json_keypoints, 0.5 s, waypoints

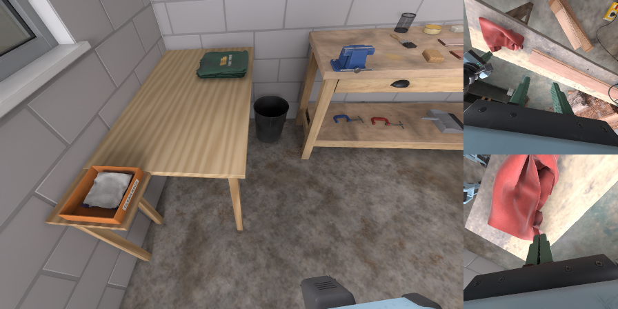R 545 8 790, 0 -3 -100, 78 62 -2, 2. L 405 274 1049, 34 0 -94, 0 100 0, 43. Base. Camera -226 -208 1481, -64 1 -77, 12 99 -8
{"right": {"points": [544.8, 11.2, 909.5, 536.2, 1.3, 789.7, 553.1, 14.7, 789.3]}, "left": {"points": [364.3, 274.2, 1162.1, 405.1, 305.2, 1049.1, 405.1, 242.5, 1049.4]}, "base": [0.0, 0.0, 0.000]}

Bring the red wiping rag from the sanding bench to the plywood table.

{"right": {"points": [504.5, 9.8, 1095.6, 514.1, 5.3, 975.7, 529.6, 17.7, 978.1]}, "left": {"points": [396.0, 267.0, 1164.9, 412.3, 292.8, 1044.7, 438.6, 236.4, 1052.5]}, "base": [0.1, 0.1, 0.000]}
